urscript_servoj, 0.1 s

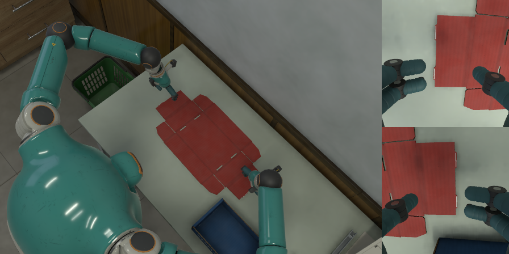R joints 71 75 -66 103 88 -67 134, 491 -275 73, 16 18 -97, 1 -98 -18, 53, tips 0 -41 141, 12 29 131, -12 29 131. L joints 74 67 -67 107 82 -70 148, 487 204 77, 17 -17 -97, 1 -99 17, 53, tips 0 41 142, 12 -29 131, -12 -29 131. Torso joints 476. Base. Camera 27 -365 1401, 30 27 -91, 76 -65 5
servoj([1.2306, 1.3029, -1.1524, 1.8044, 1.5332, -1.1618, 2.3475]) # right
rq_move(148) # right
set_thumb([0.000, -0.041, 0.141]) # right
set_index([0.012, 0.029, 0.131]) # right
set_middle([-0.012, 0.029, 0.131]) # right
servoj([1.2942, 1.1667, -1.1674, 1.8656, 1.4280, -1.2222, 2.5888]) # left
rq_move(148) # left
set_thumb([0.000, 0.041, 0.142]) # left
set_index([0.012, -0.029, 0.131]) # left
set_middle([-0.012, -0.029, 0.131]) # left
set_torso([0.476])
set_base([0.000, 0.000, 0.0000])

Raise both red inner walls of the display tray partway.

servoj([1.2305, 1.2626, -1.1629, 1.7423, 1.5553, -1.1890, 2.3074]) # right
rq_move(174) # right
set_thumb([0.000, -0.029, 0.129]) # right
set_index([0.012, 0.024, 0.130]) # right
set_middle([-0.012, 0.024, 0.130]) # right
servoj([1.2849, 1.1343, -1.1744, 1.8030, 1.4607, -1.2296, 2.5383]) # left
rq_move(173) # left
set_thumb([0.000, 0.029, 0.130]) # left
set_index([0.012, -0.024, 0.131]) # left
set_middle([-0.012, -0.024, 0.131]) # left
